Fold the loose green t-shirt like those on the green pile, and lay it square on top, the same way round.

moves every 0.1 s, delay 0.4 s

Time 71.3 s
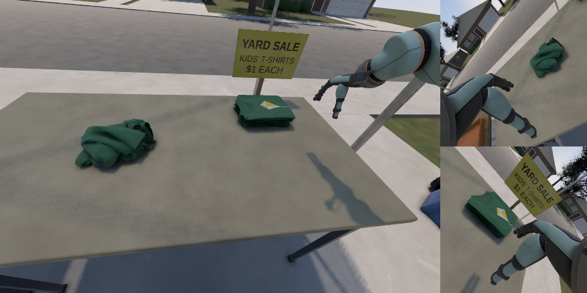C545 R587564355500600500488500599080t513490603i518589604m503590605e621524265 L397548270499600500529500404081t513510603i518411604m503410605e373538187 E483529

B513552475
B512544478
B509534483
B505523489
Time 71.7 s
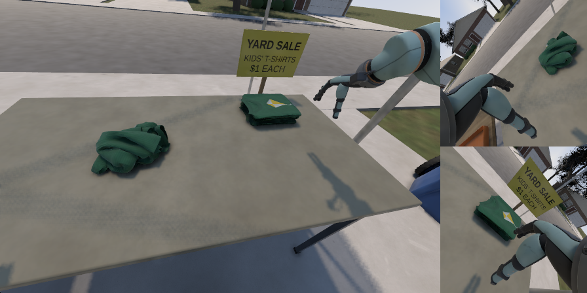C545 R588563355501600500488500599080t513490603i518589604m503590605e623524265 L398549270500600500529500404081t513510603i518411604m503410605e376537187 E483529

B502510496
hold
hold
hold
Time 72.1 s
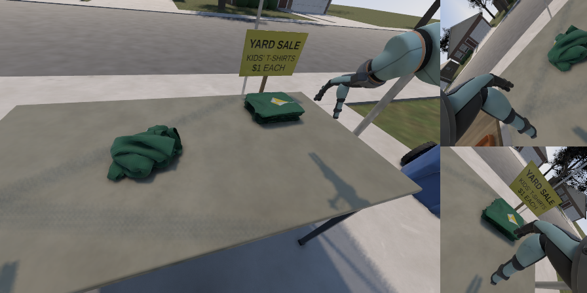C545 R589563355501600500488500599080t513490603i518589604m503590605e625524265 L399549270501600500529500404081t513510603i518411604m503410605e377537187 E483529

R498498499500500500500
hold
hold
hold
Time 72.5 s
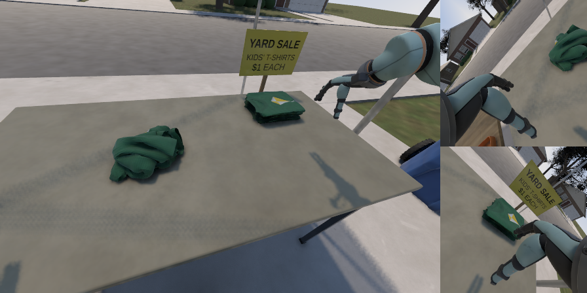C545 R589563355500600500488500599080t513490603i518589604m503590605e623525265 L398548270500600500529500404081t513510603i518411604m503410605e375537187 E483529

hold
hold
hold
R500493498e498493500 L500494497e501493498
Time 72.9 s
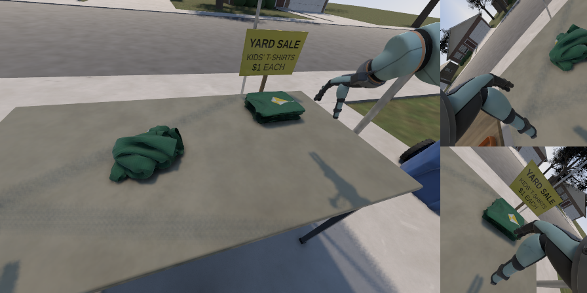C545 R589563355500600500488500599080t513490603i518589604m503590605e623524265 L398549270500600500529500404081t513510603i518411604m503410605e376537187 E483529

R501486497501500500500e498485499 L500487497501500500500e503482494
R501479496e498476498 L501480496e505470490
R501474496e497471499 L501475495e507461488
R501472497e497471500 L501472496e510455487
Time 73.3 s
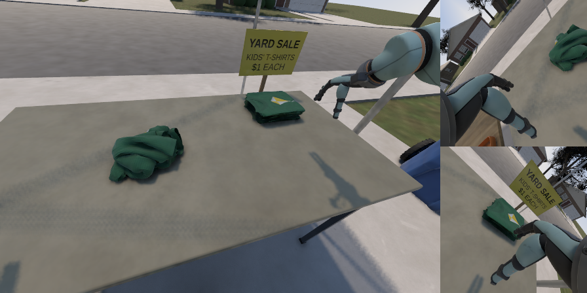C545 R588563355500600500488500599080t513490603i518589604m503590605e623524265 L398549270500600500529500404081t513510603i518411604m503410605e375537187 E483529

R500475498e496473501 L500475499e510455488
R499479500e497475501 L499479500e511457489
R499480500e497477501 L500480499e512458488
R500480499e498479500 L500480499e513457489
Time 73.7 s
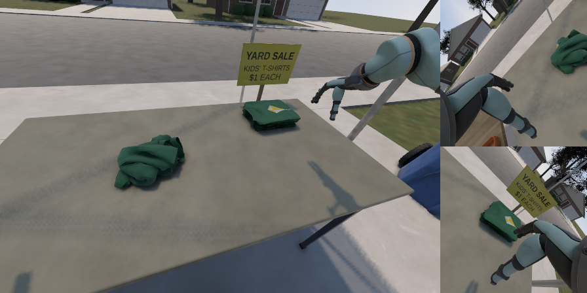C543 R587564360500600501488499599080t513490603i518589604m503590605e621525269 L397550274500600501529501404081t513510603i518411604m503410605e376535188 E483529

R500481499e498479500 L500481498e513457490
R500480499e497478501 L500480498e515454491
R500480499e497477501 L500479499e517453493
R500480500e496476501 L499479499e517456496
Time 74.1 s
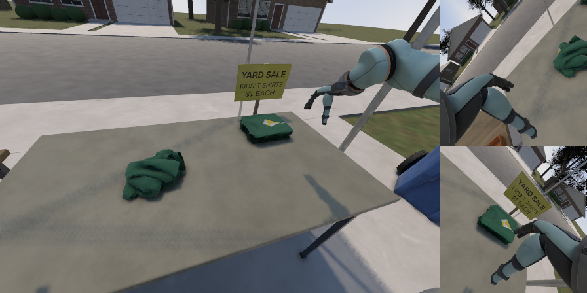C540 R584566367500600501487499599080t513490603i518589604m503590605e618526276 L395552280500600501529501404081t513510603i518411604m503410605e379528189 E483529

R500480500e495474500 L499480500e515460497
R499482500500500500500e493472500 L499482500e513463500
R499485500e492471501 L500485500500500500500e511466501
R500491500e493475501 L500491500e508473502
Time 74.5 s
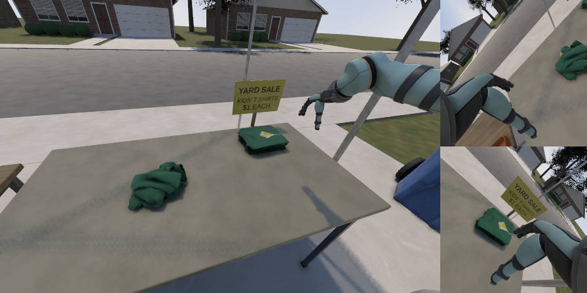C538 R582569373500600501487499599080t513490603i518589604m503590605e615528282 L393555287500600501530501405081t513510603i518411604m503410605e384520192 E483529

R500497499500500500500e495487502 Le505486502
R500499499
L500499499
hold
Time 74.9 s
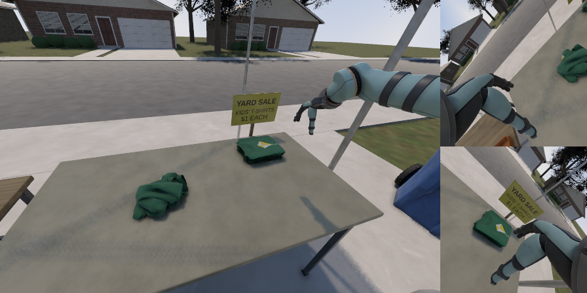C535 R580573380500600501487499599080t513490603i518589604m503590605e611527287 L391558292500600500530500405081t513510603i518411604m503410605e388514196 E483529

hold
E504503
L500498498 E522517
E547535
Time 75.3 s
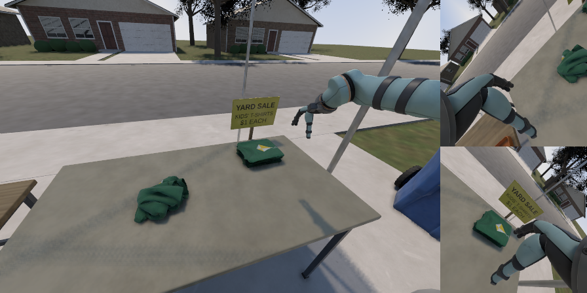C535 R580575381500600500487500599080t513490603i518589604m503590605e610526289 L390560294500600500530500405081t513510603i518411604m503410605e389513197 E483529

E565548
E562545
E540530
hold
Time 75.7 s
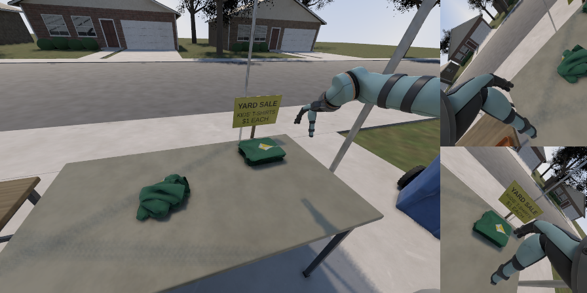C536 R584574379500600501490499599080t513490603i518589604m503590605e611526286 L392560297500600500527500404081t513510603i518411604m503410605e388513200 E484530

hold
hold
hold
hold
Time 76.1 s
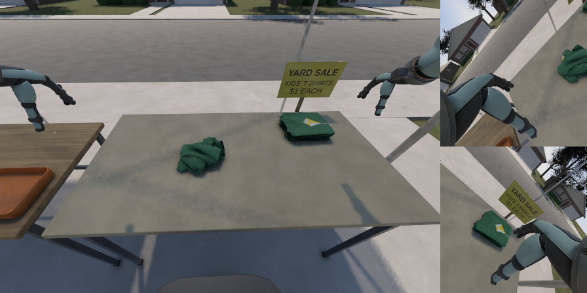C547 R619569355500600501514499599080t513490603i518589604m503590605e623521258 L413555322500600500503500400081t513510603i518411604m503410605e386508230 E499540

hold
R499498499
R495498501500500502500
R486499504501500506500
R475500508502501510500
R463500512502501516500
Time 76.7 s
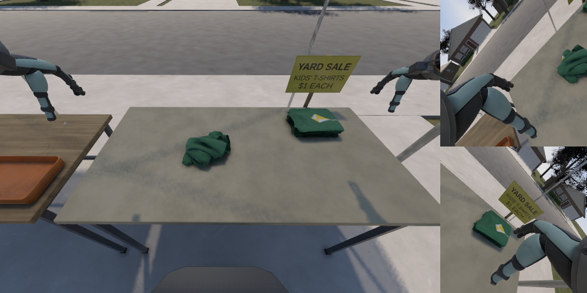C548 R622569353500600501517499599080t513490603i518589604m503590605e624520256 L415555324500600500501500400081t513510603i518411604m503410605e386507233 E500541

R451500515502502522500
R441500516501503527500
R431499517500504533500
R423497517497506540500
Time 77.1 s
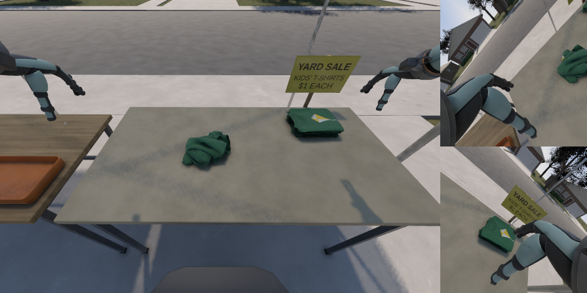C548 R613569356488599502518500598080t513490603i518589604m503590605e623521258 L415555325500600500501500400081t513510603i518411604m503410605e386507233 E500541

R419495515493509545500
R418492514489511549500e487518528
R421490513484513554500
R429489513477516558500
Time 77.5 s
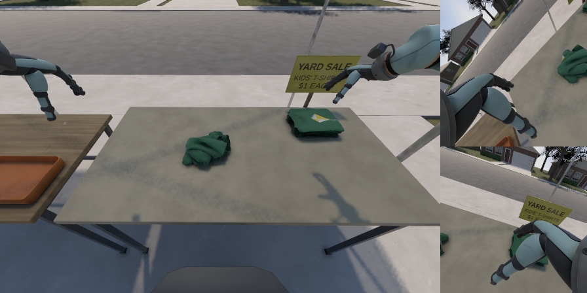C548 R584569364447585504521509597080t513490603i518589604m503590605e620523266 L415555324500600500501500400081t513510603i518411604m503410605e386507233 E500541

R440491514470518560500
R453497516463520561500
R467506518457521562500e486547519
R480517518452521562500e486550514
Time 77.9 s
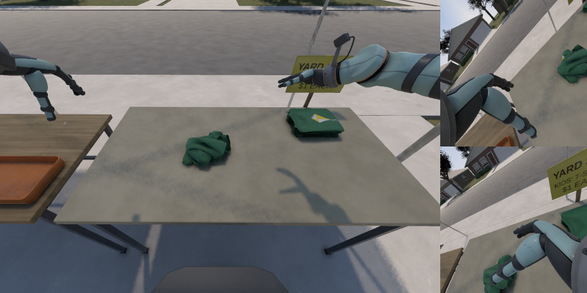C548 R548564370404526506518546587080t513490603i518589604m503590605e615531277 L415555324500600500501500400081t513510603i518411604m503410605e386507232 E500541

R492527518447521560500
R501536515444521558500
R505545508443520556500
R503553498443517554500e489550494
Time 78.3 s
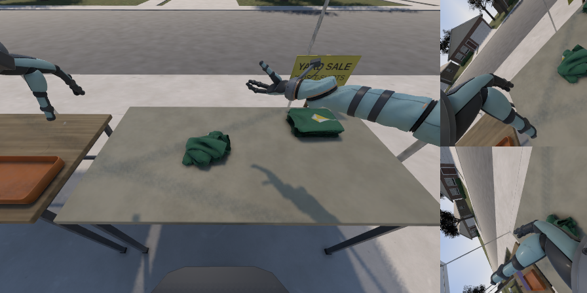C548 R530563379423454544474586544080t513490603i518589604m503590605e609549287 L415555324500600500501500400081t513510603i518411604m503410605e386507232 E500541

R499555488444514551500e489548490
R494552480446511548500e489543488
R490545474449508545500e490538486
R489536471453505542500e490534485
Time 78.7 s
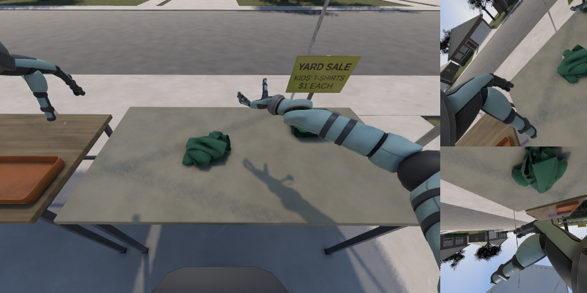C548 R532582387484477596413549497080t513490603i518589604m503590605e604571288 L415555324500600500501500400081t513510603i518411604m503410605e386507232 E500541

R489527470457503539500e491530484
R490517471463501535500e492526485
R492510474469500530500e493523485
R494505478475500525500e493519487
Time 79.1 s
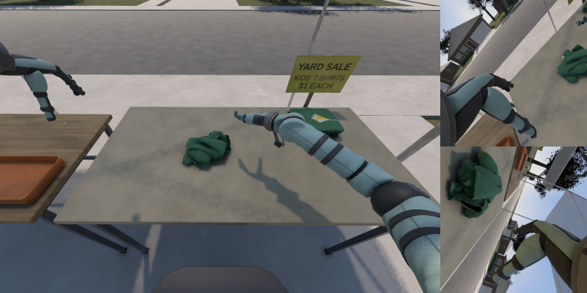C548 R529607377489550586403475501080t513490603i518589604m503590605e600590283 L415555324500600500501500400081t513510603i518411604m503410605e386507232 E500541

R497501482481499519500e494514489
R498499487487499514500
R499499492492500509500
hold
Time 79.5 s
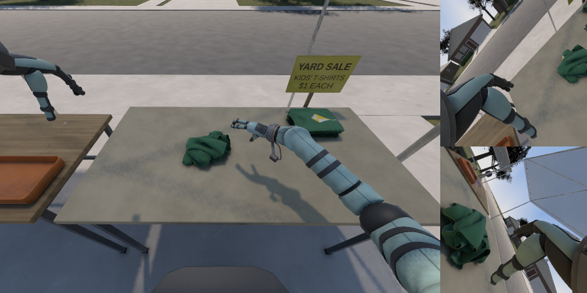C548 R524615364457575550426439528080t513490603i518589604m503590605e597602276 L415555324500600500501500400081t513510603i518411604m503410605e386507232 E500541

hold
hold
hold
R498502498t500504501i500497501m500496500
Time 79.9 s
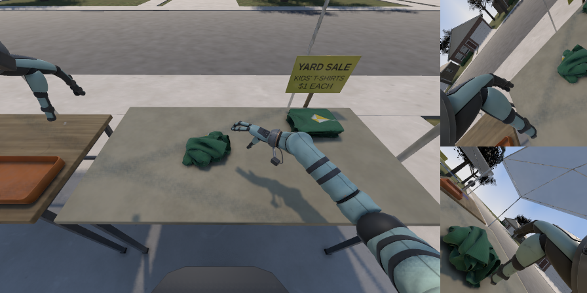C548 R522616359443573536438432539080t513490603i518589604m503590605e596607272 L415555324500600500501500400081t513510603i518411604m503410605e386507233 E500541

R495506498t500509501i500491501m500491500
R494508498t500511501i500489501m500488500
R494508498t500513500i500488500m500488500
R494508498t500511500i500490500m500488500
R494508498500500501500t500511500i500489500m500488500
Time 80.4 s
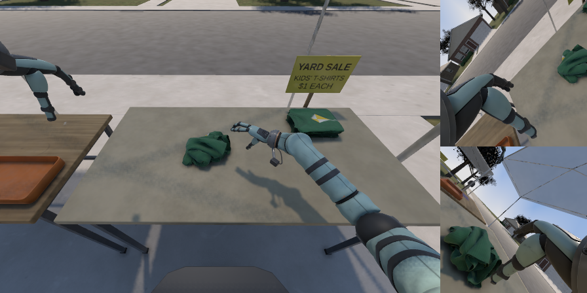C548 R522617359443573537438432539080t513492604i518588605m503588605e595607272 L415555324500600500501500400081t513510603i518411604m503410605e386507233 E500541

R495508498t500510500i500494500m500496500
R494507498t500502500i500499500m500499500
R494508498t500501500i500499500m500499500
R494508498t501513498i500490499m500493499
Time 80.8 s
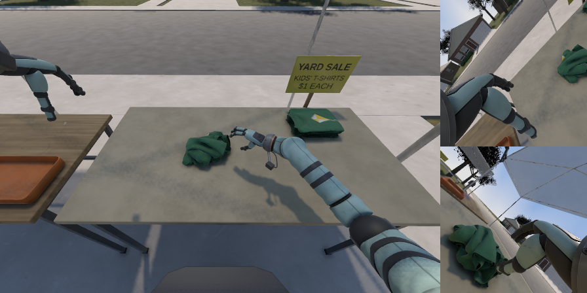C548 R519621359443573537438432539054t513506605i518573606m504573605e593610271 L415555324500600500501500400081t513510603i518411604m503410605e386507233 E500541

R495508498t500501500i500498500m500498500
R495508498t500508499i500495499m500497499
R494508500t499494500i500503500m500501500
R494508502i500502500
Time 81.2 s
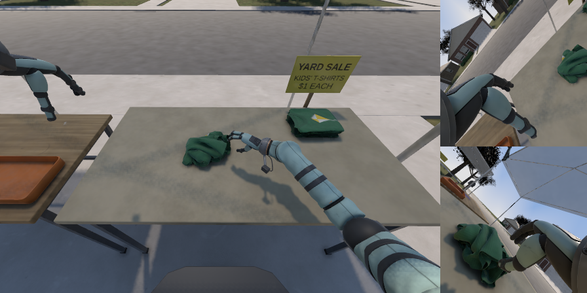C548 R516626358442573536439432539045t513511605i518568606m504569605e589612270 L415555324500600500501500400081t513510603i518411604m503410605e386507233 E500541

R494508503
R495508503
R495508503
R494508503
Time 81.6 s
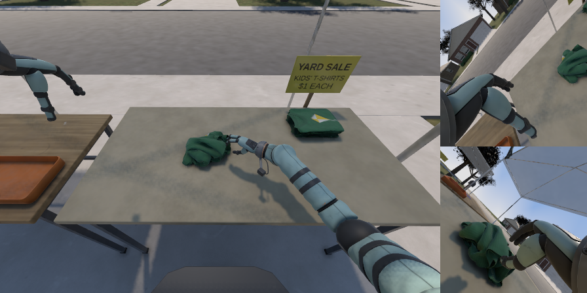C548 R513630359442573536439432539036t513516604i518564605m504566605e586614270 L415555324500600500501500400081t513510603i518411604m503410605e386507233 E500541

R492505504
R492501504
R491498504
R492499505
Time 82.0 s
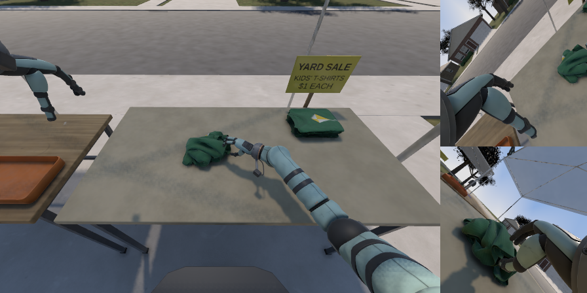C548 R510634360442573536439431539041t512512604i518566605m504566605e581615271 L415555324500600500501500400081t513510603i518411604m503410605e386507233 E500541

R491499505
R491499505
R492499505
R492499504
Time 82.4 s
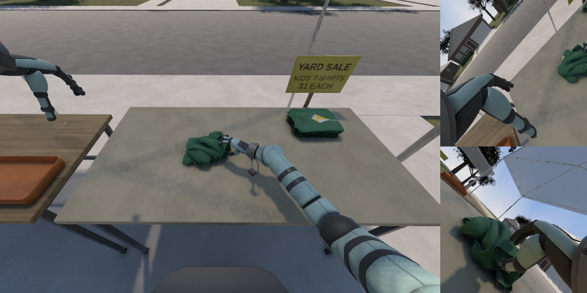C548 R506636363442573537438432539041t512512604i518566605m504566605e577615273 L415555324500600500501500400081t513510603i518411604m503410605e386507233 E500541

R495498502
hold
R501498499500499500500
hold
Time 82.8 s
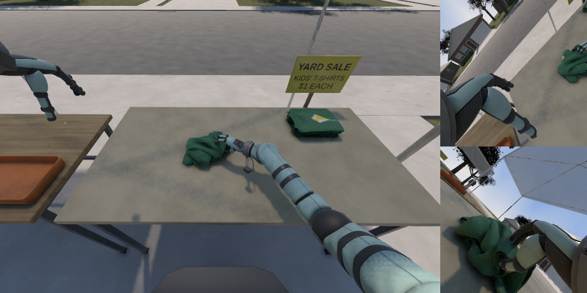C548 R502636365442573536439431539041t512512604i518566605m504566605e572613276 L415555324500600500501500400081t513510603i518411604m503410605e386507233 E500541

hold
hold
hold
R501498499
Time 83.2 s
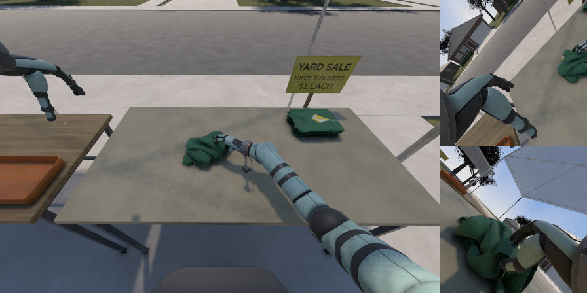C548 R501636366442573536438432539041t512512604i518566605m504566605e571613277 L415555324500600500501500400081t513510603i518411604m503410605e386507233 E500541

R502498500
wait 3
Rt500506500i500495500m500496500
hold
Ri500495500m500496500
Rt500504500i500495500m500496500
Ri500495500m500496500
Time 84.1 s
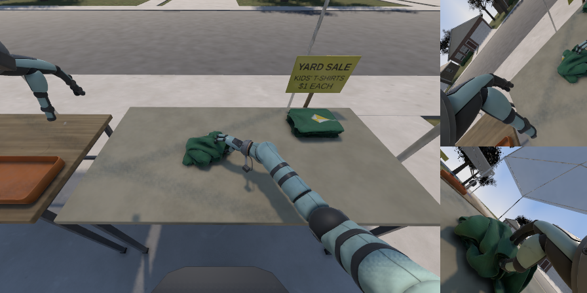C548 R502636366442573536438432539041t512512604i518566605m504566605e571612277 L415555324500600500501500400081t513510603i518411604m503410605e386507232 E500541

Rt500503500i500495500m500496500
Rt500503500i500495500m500496500
Rt500503500i500495500m500496500
Rt500503500i500495500m500496500
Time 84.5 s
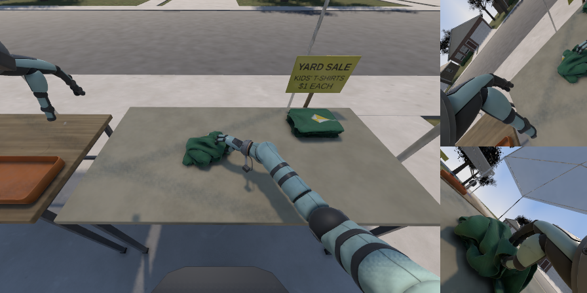C548 R502636366442573536438432539029t513518604i518559605m504561605e571612277 L415555324500600500501500400081t513510603i518411604m503410605e386507232 E500541

Rt500504500i500495500m500496500
Ri500495500m500496500
Rt500504500i500494500m500496500
Rt500504500i500494500m500496500
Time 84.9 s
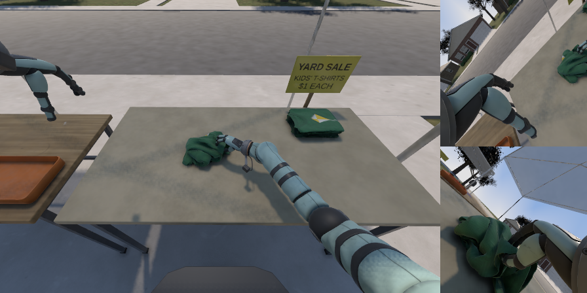C548 R502636366442573536438432539021t513521604i518554605m504556605e571612277 L415555324500600500501500400081t513510603i518411604m503410605e386507232 E500541

Rt500504500i500494499m500496500
Rt500504500i500493499m500496500
Rt500504500i500494499m500496500
Rt500505500i500495499m500496500
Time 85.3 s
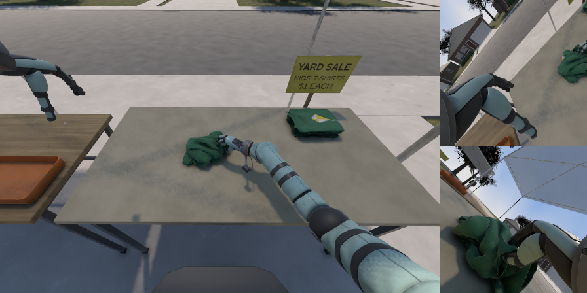C548 R502636366442573536438432539012t513524604i518548606m504551605e571612277 L415555324500600500501500400081t513510603i518411604m503410605e386507232 E500541

Rt500505500i500495498m500495500
Rt500506500m500495500
Rt500507500m500495500
Rt500503499m500494500
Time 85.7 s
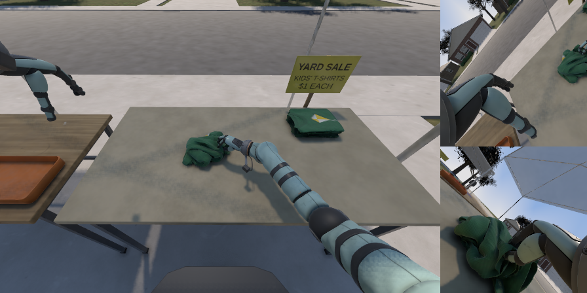C548 R502636366442573536438432539004t513528605i518542606m504547605e571612277 L415555324500600500501500400081t513510603i518411604m503410605e386507232 E500541

Rt501511496i499496498m500496498
Rt503527489i497486494m501491495
Rt505539480i496478488m501488492
Rt506542476i496475485m501486491
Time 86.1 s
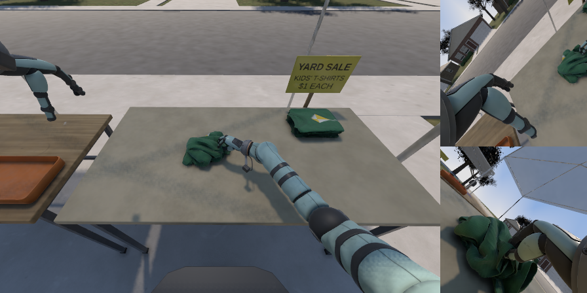C548 R502636366442573536438432539001t513529606i519542605m504543606e571612277 L415555324500600500501500400081t513510603i518411604m503410605e386507232 E500541

hold
Ri496475485
hold
hold
hold
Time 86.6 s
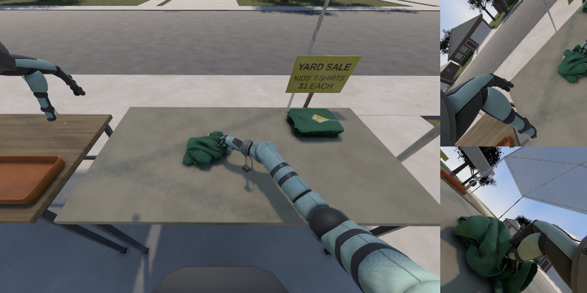C548 R502636366442573536438432539000t513530605i518541605m504542606e571612277 L415555324500600500501500400081t513510603i518411604m503410605e386507232 E500541

R501492498
R501485498
R501483498
R502482498
R502482498
R501483498
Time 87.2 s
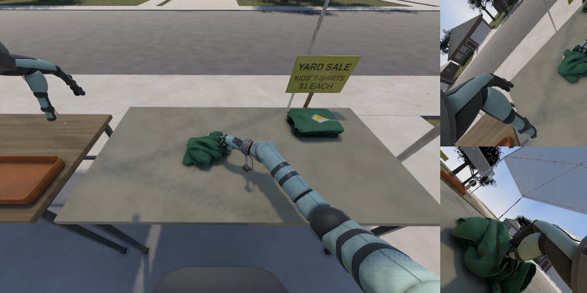C548 R502634366442573536438432539000t512530605i518541605m503541605e571612277 L415555324500600500501500400081t513510603i518411604m503410605e386507232 E500541

R501480498
R502477497
R502476497
R503476497
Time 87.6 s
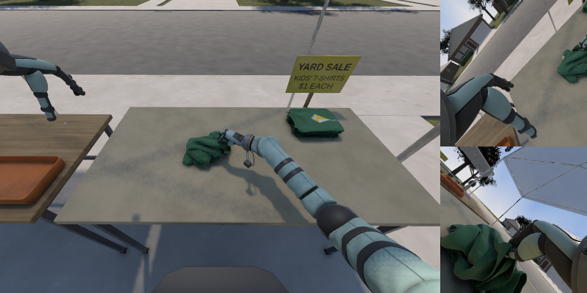C548 R502627366442573536438432539000t512530605i518541605m503541605e575611278 L415555324500600500501500400081t513510603i518411604m503410605e386507232 E500541

R503476497
R502476497e512488507
R502475497
R502476497
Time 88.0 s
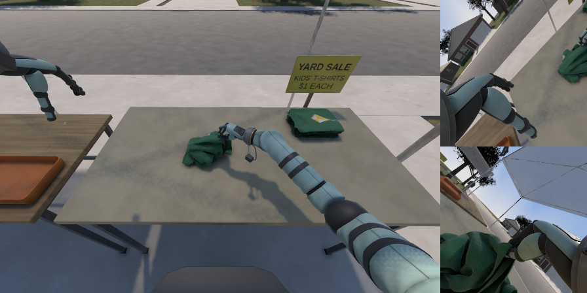C548 R502618365442573536438432539000t512530605i518541605m503541605e580608280 L415555324500600500501500400081t513510603i518411604m503410605e386507232 E500541

R502476497
R502477497
R501485497
hold
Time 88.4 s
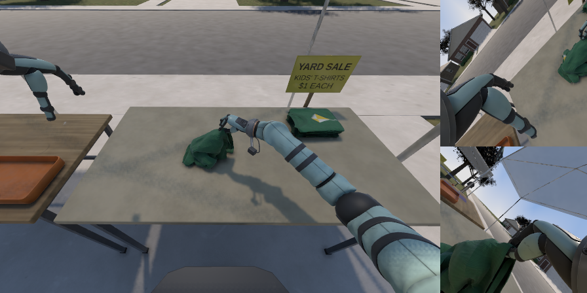C548 R503608364442573536438432539000t512530605i518541605m503541605e585602282 L415555324500600500501500400081t513510603i518411604m503410605e386507232 E500541

R501498499
hold
hold
R502482497
